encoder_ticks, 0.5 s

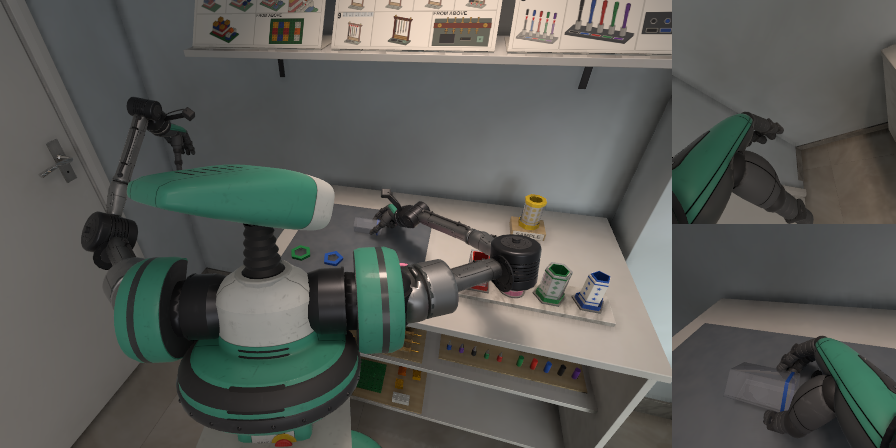R joints 104 77 -99 108 68 -26 77, 624 -256 33, 21 63 -75, 95 -32 0, 47, tips 15 13 125, 24 76 126, 6 74 126, -10 40 66, -21 39 60. L joints 105 43 -42 73 58 -98 15, 669 328 287, 0 0 -100, -100 0 0, 96, tips 15 12 123, 21 -106 124, 4 -106 125, -13 -107 122, -28 -104 102. Torso joints 115. Base. Camera -386 -146 784, 81 2 -59, -1 -100 -5
3226,2920,924,3275,2819,1750,2922,47,15,13,125,24,76,126,6,74,126,-10,40,66,-21,39,60,3247,2538,1571,2877,2707,935,2224,96,15,12,123,21,-106,124,4,-106,125,-13,-107,122,-28,-104,102,115,0,0,2048

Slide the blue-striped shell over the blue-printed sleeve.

3227,2921,924,3276,2822,1749,2920,30,16,25,123,23,70,125,6,68,124,-9,40,63,-20,39,57,3247,2538,1571,2877,2707,935,2224,96,15,12,123,21,-106,124,4,-106,125,-13,-107,122,-28,-104,102,115,0,0,2048
